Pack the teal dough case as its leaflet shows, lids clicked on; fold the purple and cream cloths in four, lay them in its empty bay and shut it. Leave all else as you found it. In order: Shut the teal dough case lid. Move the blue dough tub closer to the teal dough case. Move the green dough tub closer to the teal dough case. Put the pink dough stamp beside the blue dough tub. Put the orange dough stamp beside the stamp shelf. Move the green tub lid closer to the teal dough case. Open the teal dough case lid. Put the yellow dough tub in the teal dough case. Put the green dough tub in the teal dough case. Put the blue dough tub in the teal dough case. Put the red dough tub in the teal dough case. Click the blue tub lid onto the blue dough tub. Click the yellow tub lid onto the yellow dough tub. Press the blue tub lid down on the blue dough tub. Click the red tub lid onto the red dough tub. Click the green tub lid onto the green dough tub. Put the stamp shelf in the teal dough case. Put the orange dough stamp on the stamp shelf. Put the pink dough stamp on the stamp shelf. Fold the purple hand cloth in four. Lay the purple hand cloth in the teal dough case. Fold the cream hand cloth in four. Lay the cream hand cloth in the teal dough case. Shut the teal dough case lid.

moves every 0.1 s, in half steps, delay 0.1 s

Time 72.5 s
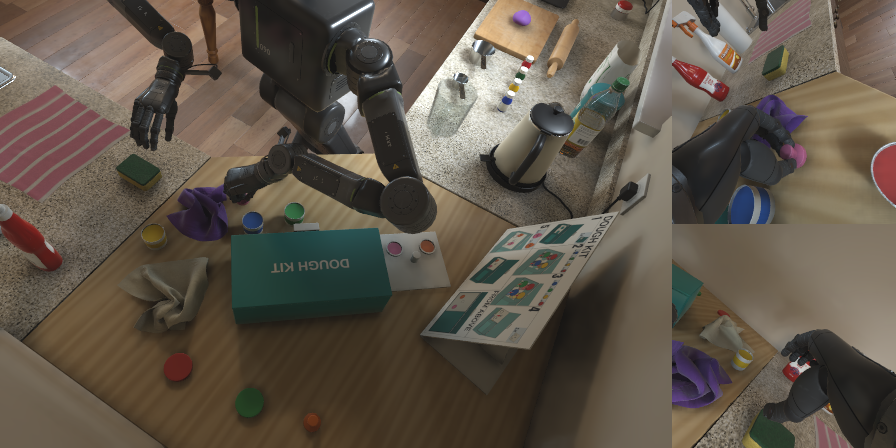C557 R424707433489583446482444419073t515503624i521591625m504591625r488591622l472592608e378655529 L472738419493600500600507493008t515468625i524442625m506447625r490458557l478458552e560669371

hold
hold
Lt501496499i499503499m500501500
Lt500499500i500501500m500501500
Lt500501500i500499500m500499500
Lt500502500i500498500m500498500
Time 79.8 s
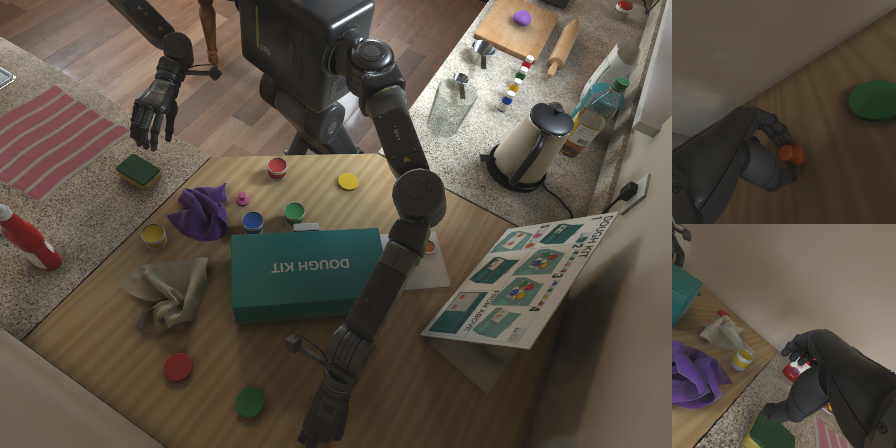C557 R424707433488583446482444419073t515503624i521591625m504591625r488591622l472592608e378655529 L520740284500600500533500594034t515478624i523428625m506429625r490460566l478461560e564663371

hold
Lt500496500i500504500m500504500
Lt500495500m500505500
Lt500495500i500504500m500505500
Lt500496500i500504500m500505500
Lt500496500i500504500m500505500
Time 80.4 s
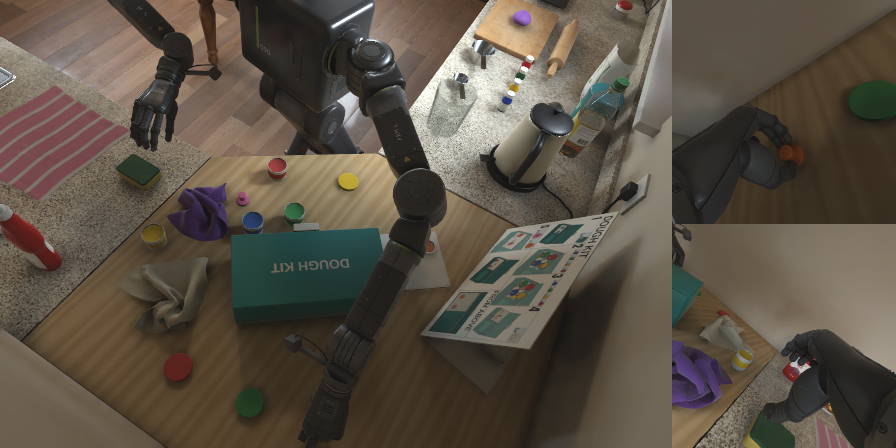C557 R424707433488583446482444419073t515503624i521591625m504591625r488591622l472592608e378655529 L520739284500600500533500594026t515473624i523432625m506433625r490460566l478461560e564663371

Lt500496500i500504500m500505500
Lt500496500i500504500m500505500
Lt500496500i500504500m500505500
Lt500501500i500505500m500505500
Li500505500m500505500
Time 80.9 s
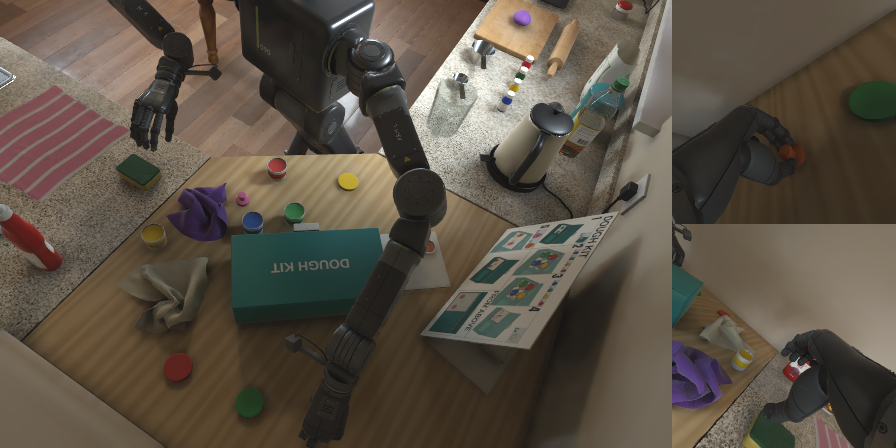C557 R424707433488583446482444419073t515503624i521591625m504591625r488591622l472592608e378655529 L520739284500600500533500594014t515468625i523438625m506441625r490460566l478461560e564663371

Li500505500m500505500
Li500505500m500505500
L500498504i500505500m500505500
Lt500494499i500501499m500501499
Lt500489498i499502499m500500499r500500498l500500498
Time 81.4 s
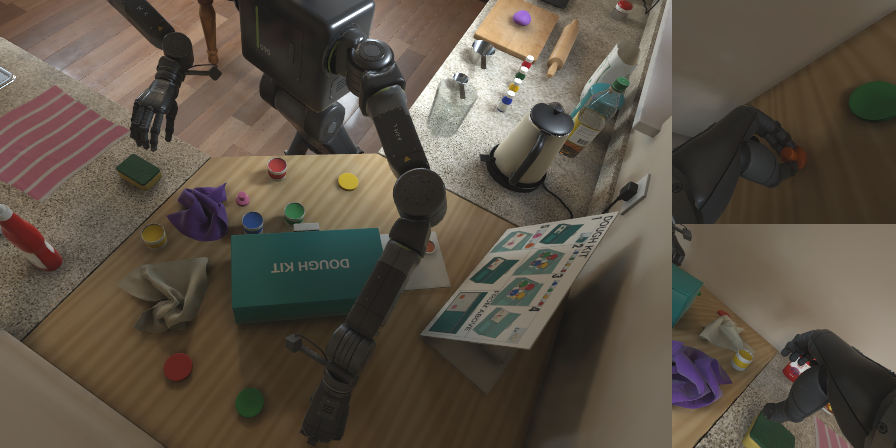C557 R424707433488583446482444419073t515503624i521591625m504591625r488591622l472592608e378655529 L520739284500600500533500594011t515472625i524445626m506448626r490460566l478461560e564663371

Lt501488497r500500497l501500497
Li499505498m500502499r500500497
Lt501492498m500503499r500500497l501499497
Li499506498r500500497
Lr500500497l500500498
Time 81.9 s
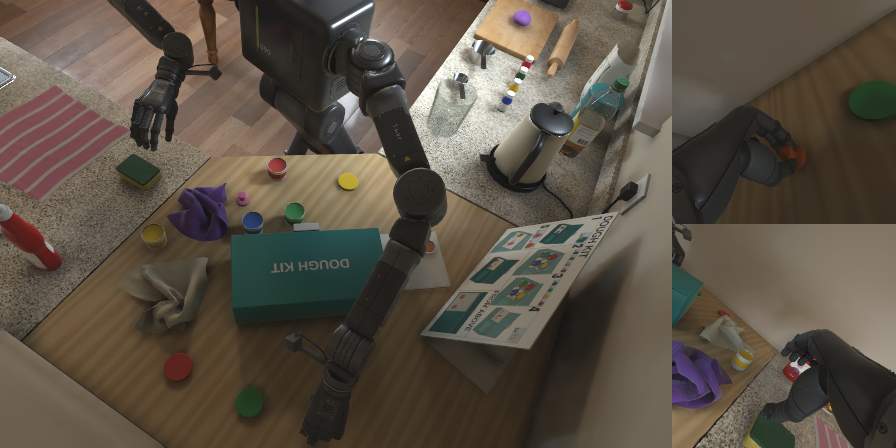C557 R424707433488583446482444419073t515503624i521591625m504591625r488591622l472592608e378655529 L520739284500600500533500594009t515469624i524444626m506447625r490460563l479461557e564663371

Lr500500497l500500498
hold
L500488502
L500476504r500499499l500499499
L499456506
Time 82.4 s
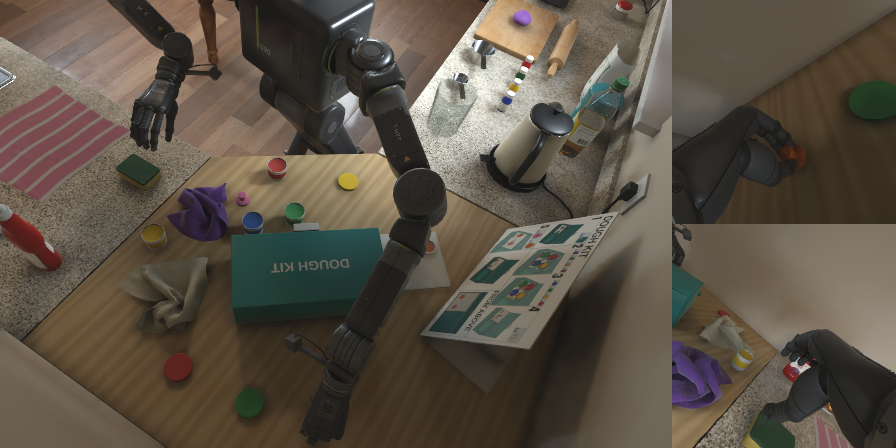C557 R424707433488583446482444419073t515503624i521591625m504591625r488591622l472592608e378655529 L520739284500600500533500594009t515469624i524444626m506447625r490460559l479460554e564663371

L501442510
L505428527500506500500r500499499l500500499
L508424545500512500500
L514424564500518500500
L515426574500520500500
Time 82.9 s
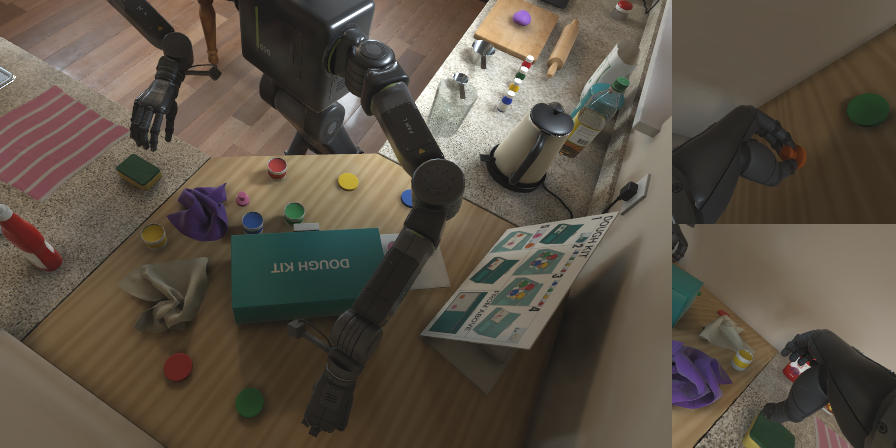C557 R424707433489583446482444419073t515503624i521591625m504591625r488591622l472592608e378655529 L521726288500600500536500593009t515469624i524444626m506447625r490459558l478459552e572657374

L516428581500522500500
L516430583500522500500
L518440583500524500500
L520450583502526500500
L521464575502530500500
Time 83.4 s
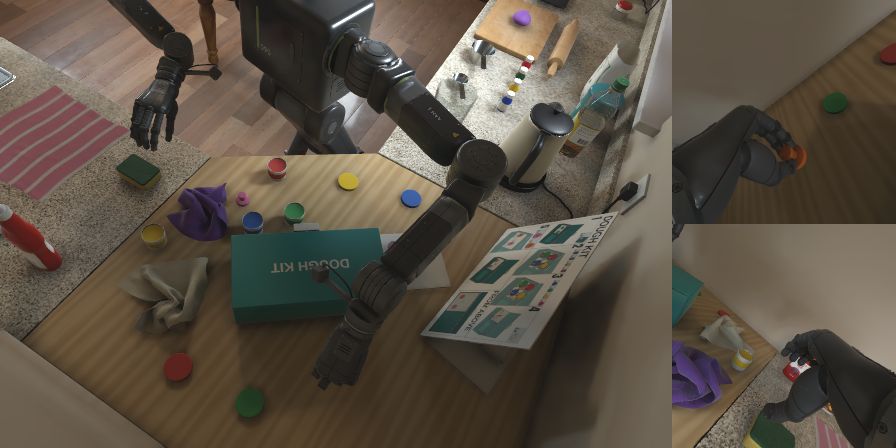C557 R424707433488583446482444419073t515503624i521591625m504591625r488591622l472592608e378655529 L525711306500600499551501586009t515469624i524444626m506447625r490458558l478459552e591654384

L518474565502536500500
L517484559500538500500
L517488557500540500500
L519494559500540500500
L521496559502540500500
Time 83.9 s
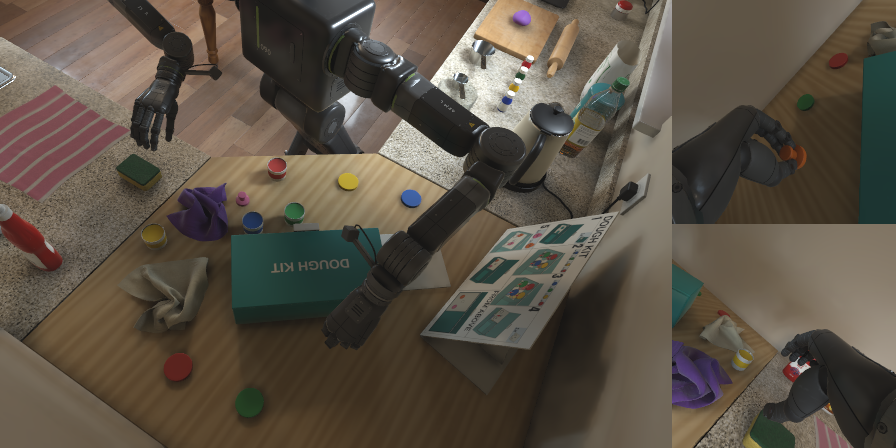C557 R424707433488583446482444419073t515503624i521591625m504591625r488591622l472592608e378655529 L530705321500600499573501568009t515469624i524444626m506447625r490458558l478459552e601655394

L521498561502540500500e524514533
L521498561502540498500
L519498559500538500500
L521498559500538500500i498507498m500501500r500499499
L521498559500538500500
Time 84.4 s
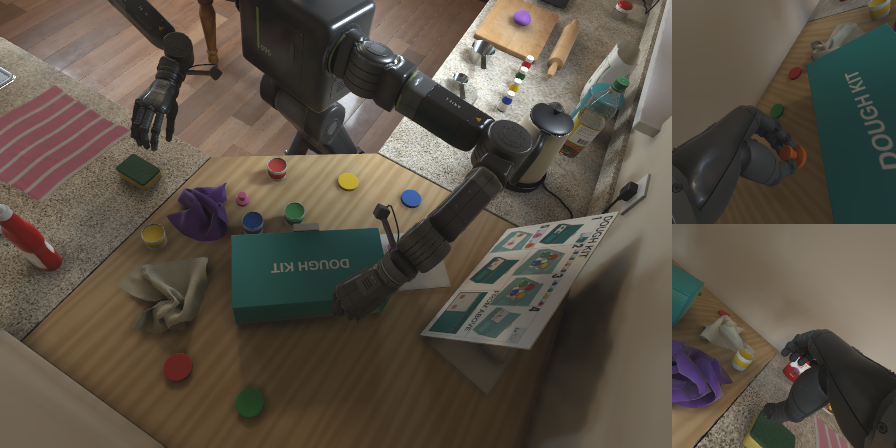C557 R424707433488583446482444419073t515503624i521591625m504591625r488591622l472592608e378655529 L535705335500600499591500541009t515469624i524444626m506447625r490458558l478459552e608658401

L521498559500540498500
L519498559502540498500i499506497
L519498559502540500500t501493499i499505498r500500501l501500501e513512524
L519498559502540500500e513514524
L521500559500540500500t501494499r500501502e513514526
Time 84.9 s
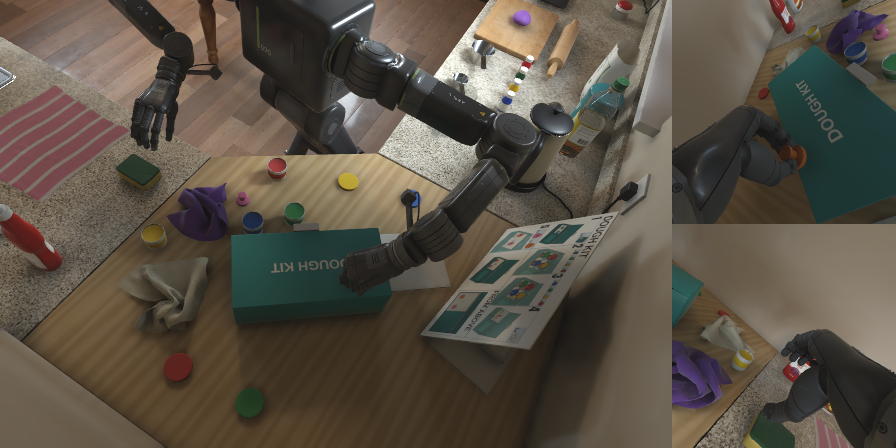C557 R424707433488583446482444419073t515503624i521591625m504591625r488591622l472592608e378655529 L540705348500600500599500511009t515469625i524444626m506447625r490458557l478459552e612659408

L519500559500538498500l500500501e511512524
L519500559500538500500
L520502565502538500500
L525504574502540500500
L526504582500540498500
